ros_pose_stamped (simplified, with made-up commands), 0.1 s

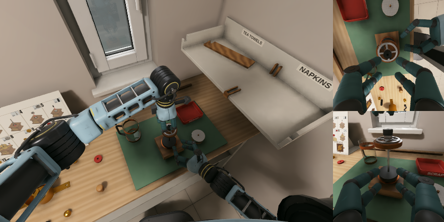R 394 -115 116, 83 47 -31, 50 -87 0, 31, tips 19 -24 131, 19 23 131, -19 23 131, -19 -23 131. L 452 -61 234, 0 0 -100, -99 -16 0, 27, tips 19 22 131, 19 -22 131, -19 -22 131, -19 22 131. Base. Camera 126 -13 760, 59 -9 -80, -16 -99 0
right_pose: {position: {x: 0.3943, y: -0.1151, z: 0.1157}, orientation: {x: -0.781, y: -0.208, z: -0.569, w: 0.153}}
right_gripper: {position: 0.0311}
right_thumb: {thumb_x: 0.0186, thumb_y: -0.0240, thumb_z: 0.1310}
right_index: {index_x: 0.0186, index_y: 0.0233, index_z: 0.1312}
right_middle: {middle_x: -0.0186, middle_y: 0.0233, middle_z: 0.1312}
right_ring: {ring_x: -0.0186, ring_y: -0.0234, ring_z: 0.1312}
left_pose: {position: {x: 0.4515, y: -0.0611, z: 0.2344}, orientation: {x: -0.761, y: 0.649, z: 0.001, w: 0.001}}
left_gripper: {position: 0.0274}
left_thumb: {thumb_x: 0.0186, thumb_y: 0.0218, thumb_z: 0.1310}
left_index: {index_x: 0.0186, index_y: -0.0217, index_z: 0.1313}
left_middle: {middle_x: -0.0186, middle_y: -0.0217, middle_z: 0.1313}
left_ring: {ring_x: -0.0186, ring_y: 0.0217, ring_z: 0.1313}
base: {forward: 0.0000, left: 0.0000, turn_left: 0.000}

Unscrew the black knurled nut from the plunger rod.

right_pose: {position: {x: 0.3960, y: -0.1142, z: 0.1155}, orientation: {x: -0.779, y: -0.207, z: -0.571, w: 0.154}}
right_gripper: {position: 0.0313}
right_thumb: {thumb_x: 0.0186, thumb_y: -0.0242, thumb_z: 0.1310}
right_index: {index_x: 0.0186, index_y: 0.0236, index_z: 0.1313}
right_middle: {middle_x: -0.0186, middle_y: 0.0236, middle_z: 0.1313}
right_ring: {ring_x: -0.0186, ring_y: -0.0237, ring_z: 0.1313}
left_pose: {position: {x: 0.4524, y: -0.0610, z: 0.2318}, orientation: {x: -0.761, y: 0.649, z: 0.000, w: 0.002}}
left_gripper: {position: 0.0271}
left_thumb: {thumb_x: 0.0186, thumb_y: 0.0224, thumb_z: 0.1307}
left_index: {index_x: 0.0186, index_y: -0.0215, index_z: 0.1314}
left_middle: {middle_x: -0.0186, middle_y: -0.0215, middle_z: 0.1314}
left_ring: {ring_x: -0.0186, ring_y: 0.0214, ring_z: 0.1314}
